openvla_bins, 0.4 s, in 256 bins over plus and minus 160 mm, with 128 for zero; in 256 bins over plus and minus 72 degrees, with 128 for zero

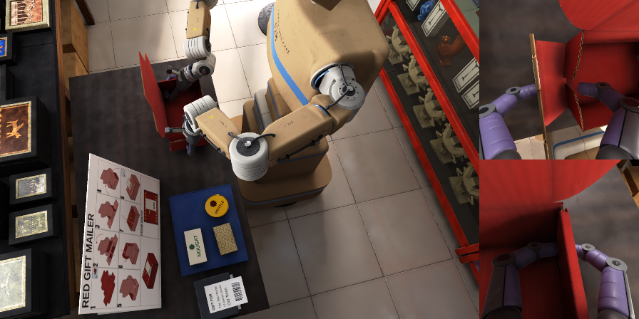R -295 -267 1384, -75 31 59, -7 -92 39, 5, tips 0 -8 129, 0 13 130. L -186 -74 1234, -30 19 93, -19 -97 14, 48, tips 0 31 130, 0 -33 131. Base. Camera 1191, 4 -39 -92

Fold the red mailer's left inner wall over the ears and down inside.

128 128 128 128 128 128 0 128 128 128 128 128 128 119 91 136 113 131 125 90 128 128 128 128 129 127 128 128 128
